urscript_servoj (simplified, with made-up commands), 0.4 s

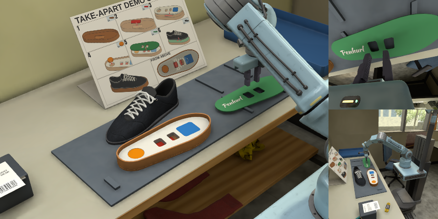R joints -9 55 -57 100 35 68 98, 533 -233 68, 0 0 -100, -10 -99 0, 28. Torso joints 506. Base. Camera -282 761 812, 66 -51 -56, -64 -77 -6
servoj([-0.1601, 0.9529, -0.9947, 1.7445, 0.6190, 1.1803, 1.7132])
rq_move(157)
set_torso([0.506])
set_base([0.000, 0.000, 0.0000])

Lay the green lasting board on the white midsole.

servoj([-0.1530, 0.9580, -0.9916, 1.7408, 0.6242, 1.1762, 1.7100])
